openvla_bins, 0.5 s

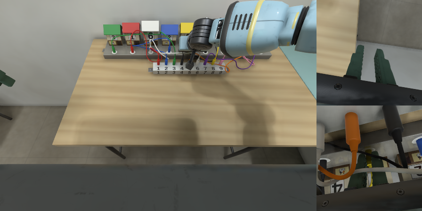R 137 -254 606, 1 -20 98, -100 -1 1, 10. L -393 -63 334, 0 43 90, -100 -7 4, 20. Base. Head 0 60. Camera 445, 0 -50 -87

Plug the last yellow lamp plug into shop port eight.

128 120 115 128 128 128 0 128 128 128 128 128 128 46 128 128 128 128 128
